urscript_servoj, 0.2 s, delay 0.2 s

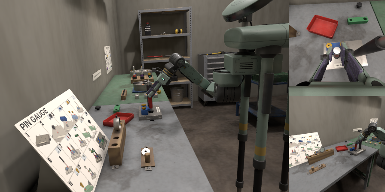R joints 89 75 -53 139 -99 94 36, 626 -140 138, 65 5 -76, 8 -100 1, 21. Torso joints 609. Base. Camera 448 1100 446, 17 -95 -25, -99 -16 -7
servoj([1.5543, 1.3173, -0.9197, 2.4194, -1.7240, 1.6457, 0.6270])
rq_move(210)
set_torso([0.609])
set_base([0.000, 0.000, 0.0000])

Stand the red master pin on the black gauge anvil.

servoj([1.5540, 1.3184, -0.9190, 2.4194, -1.7232, 1.6461, 0.6275])
rq_move(179)
